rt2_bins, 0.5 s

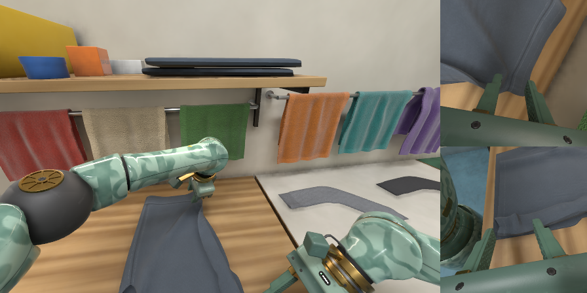R 380 -114 80, -13 75 -65, 98 19 2, 55. L 711 42 76, 37 29 -88, 85 29 45, 35. Base. Head -5 25. Camera 252 -8 459, 90 -8 -42, -9 -100 0

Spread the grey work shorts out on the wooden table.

0 143 148 132 94 125 122 1 128 128 128 128 128 128 175 128 128 128 128 128
